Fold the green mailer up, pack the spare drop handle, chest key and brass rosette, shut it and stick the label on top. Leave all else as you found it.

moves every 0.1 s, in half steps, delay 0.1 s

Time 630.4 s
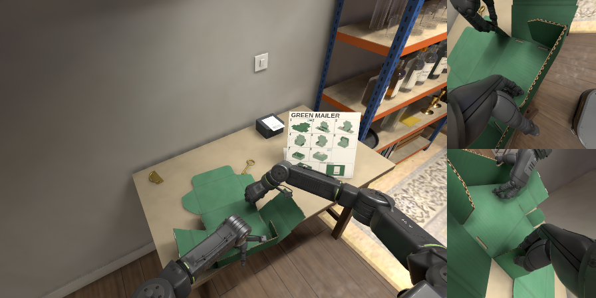C543 R510707389488597523408498461000t511530604i517542604m503542604r490542603l475543592e594658345 L496713339499589453497453412065t512501606i517426607m503421605r490418602l477418589e448643283

L500512496t500494500i500494499m500497501r500504500l500503501
hold
hold
Lt500495500i500495499m500498500r500502500l500501501
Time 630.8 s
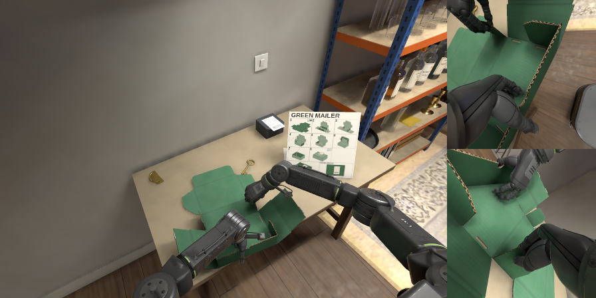C543 R510707389488597523408498461000t511530604i517542604m503542604r490542603l476543592e594658345 L496713339498588452495452412060t513497606i517427607m503422605r490421602l477421590e448643283

R492496505500498500500 L500510496495496502500t500493500i500497499m500499500r500502500l500501501
R478496517500490500500r500498499 L500510504495490502500t500492500i500498499r500502500l500502501
R468496528500484500500 L499510513493482502500t501491499i500499499m500501500r500503500l500503501
R462496532500480500500t502516494 L501510520494480500500t501490499i500501499m500502500r500504500l500503501
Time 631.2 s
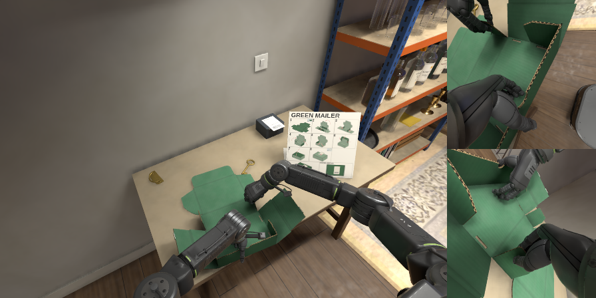C543 R509707390488597523409498459000t512530604i517542604m503542604r489542603l476543592e592657346 L496713340499588452498452412054t512492606i517428607m503424605r490423602l477422591e449643284

R468496526500482500500 L502508516496482499500t501489498i501503499m500504500r500505500l500504501
L503508508t501487498i501506499m500506500r500508500l500507500
R493496506l500499500 Lt501491499i501504500
Rr501497499 Lt501500500i500499500m500501500
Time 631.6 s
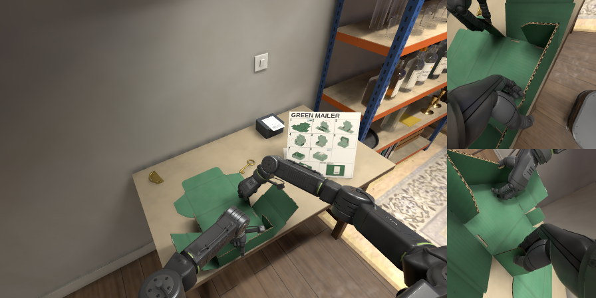C543 R504707395486597521414498449000t512530604i517542604m503542604r489542603l476543592e578654346 L496714343504587451507451413041t513484604i517432605m503429605r490429602l477427592e451644286

Lt500502501
Rl500498499 Lt500511501i500495500m500498501r500496500l500498501
Lt500510501i500494500
Lt500509500i500493500m500497501
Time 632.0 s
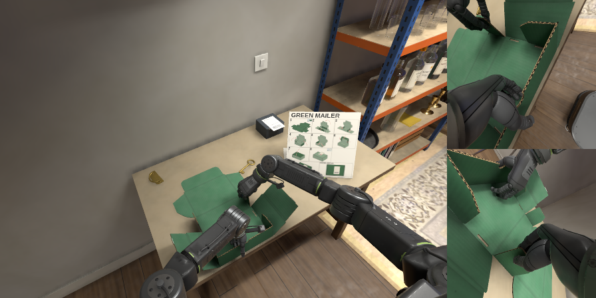C543 R504707395485597521414498449000t512530604i517542604m503542604r490542603l475542592e578654346 L496714344504587451507451413045t512490604i518434605m503431605r490431602l477430592e452644286

Rl501499500 Lt500505500i500492500l500498500
R504494495502506501500 L501504496i500491500m501496501
R506494496502508501500 Lt501500500i500490500m501495501
Rt502515495 Lt500498500
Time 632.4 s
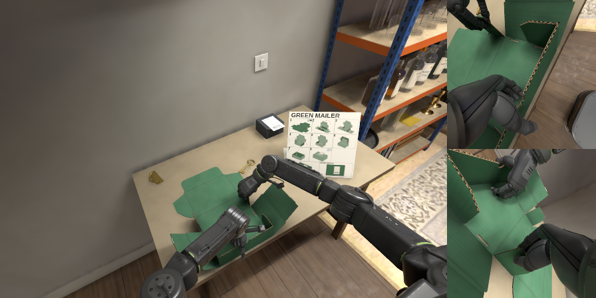C543 R504707395486597522414498450000t512530604i517542604m503542604r490542603l475542592e579654346 L496714344504587451507451413052t512497604i518434605m503431605r490429602l477427592e452644286

Rl501498499 Lt500497500i500488499m501494501
Lt500497500i500487499
R501496498500500500500t502516494 L501498498500500500500t500497500m501493501
Rl500499500 Lt500496501i500486500
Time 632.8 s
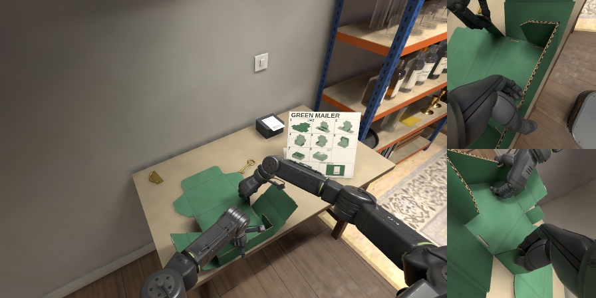C543 R504707395486596523412499452000t512530604i517541604m503542604r490542603l476542592e581654346 L496714344504587451507451413051t513495604i518432605m503431605r490429602l477427592e452644286

Lm500493502
Lm500494501
Lt499498500i500488499
R501496496500502500500 L499504497
R507494494501512503500 L499512497
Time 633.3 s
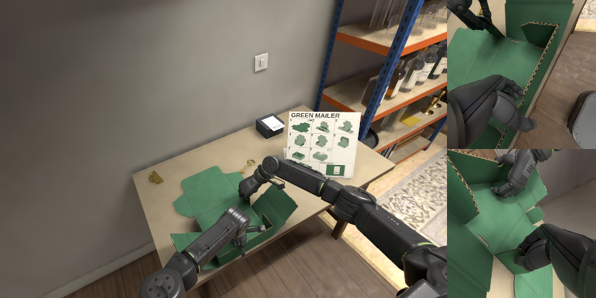C543 R504707395486596523413499451000t511530604i517541604m503542604r490542603l475542592e580654346 L496714344504587451507451413051t513493605i517429605m504428606r490429602l477427592e452643286

R514490486507520505500 L500518496496502499500i501488499m499495500
R520490469515518510500l501498499 Lt500499499
R526494454525510514500 L498518493
R528502444531502519500i500496498 L498516493496500500500
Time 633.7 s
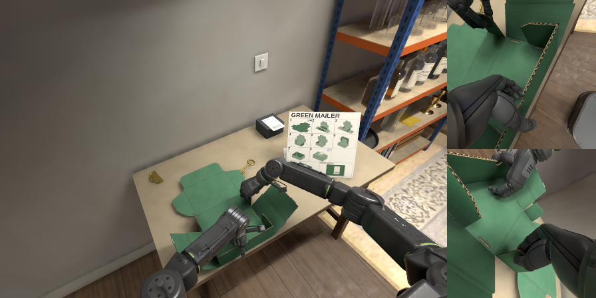C543 R506706394486595528409499459000t511530604i517541604m503542604r490542603l475542592e589657346 L496714344504587452507451413049t512493605i517431605m504430605r490429602l477427592e452644286

R527510442537500521500 Li501484499
R526518444538500523500t505517494 Li500482499m499491501
R522526448538500523500t507517494i500497499 Lt500498501m499491502
R519534456539498521500 Li500481499
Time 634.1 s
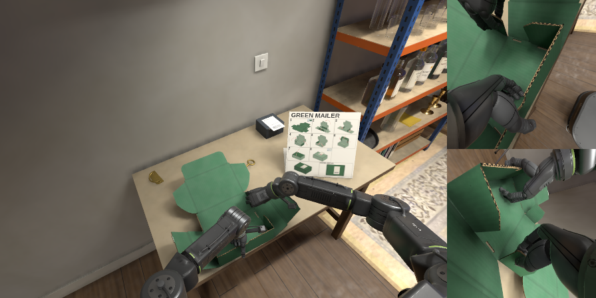C543 R511707386476584548409497460000t507530604i517541604m503542604r490542603l475542592e606662341 L496714344504587452507451413048t512493604i518433605m504431605r490429602l477427592e452644286

R517538462537498521500t509517494r500498499 Li500480499m499490502
R511540472528500515500t510517494 Li500480498
R507536481517500511500 Li500479498m498490501
R502526490t511517494
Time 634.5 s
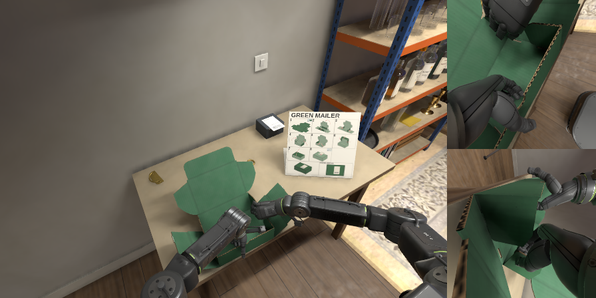C543 R513711380466567566409495458000t507530604i517541604m503542604r489542603l475542592e615668334 L496714343504588452507452413049t512493604i518432605m504430605r490429602l477427592e452644286

Ri500496498 Li500479497
Rt511517494l500498500 Li500478497
R499510502498500499500 Lt501499500
Rt511517494l499498499 Li500477497
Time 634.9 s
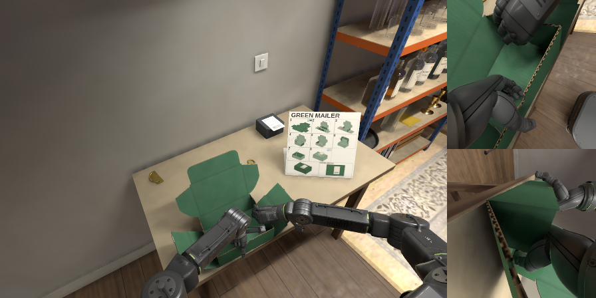C543 R514713378464564568410495458000t508530604i517541604m503542604r489542603l476542592e616670332 L496714343504588452507452413049t512492605i518431605m503429605r490429602l477427592e452644286

Rt511521491i500494497l499498499 Lm499490501
Rt511529485i499489494m501495497r501496498 Li500476496
Rt511530484i499488494
Rt511531484m501493497l499497499 Li500475496
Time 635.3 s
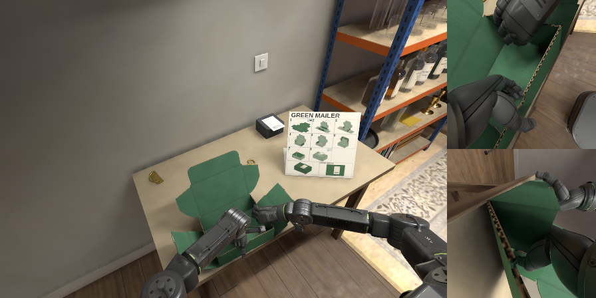C543 R514713378464563569410495457000t510531604i518541604m503542604r489542603l476543592e616670332 L496714343504587452507452413049t513492605i518431605m503429605r490429602l477427592e452644286

hold
R500510500493500497500i498487494
R501514498487500495500 Lt500500501i500474495
R503516499481502493500
